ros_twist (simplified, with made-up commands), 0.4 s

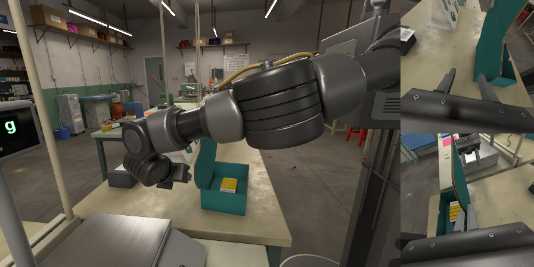R 544 -30 214, 5 82 -57, 100 -6 0, 2. L 609 230 157, -5 -82 -58, -100 6 1, 52. Base. Camera 418 744 454, 22 -93 -28, -98 -22 -3

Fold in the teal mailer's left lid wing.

right_twist: {linear: {x: -0.001, y: 0.001, z: 0.000}, angular: {x: 0.00, y: 0.00, z: 0.00}}
right_gripper: {position: 0.000}
left_twist: {linear: {x: -0.074, y: -0.002, z: 0.002}, angular: {x: 0.00, y: 0.00, z: 0.00}}
left_gripper: {position: 0.052}
cmd_vel: {linear: {x: 0.000, y: 0.000}, angular: {z: 0.000}}
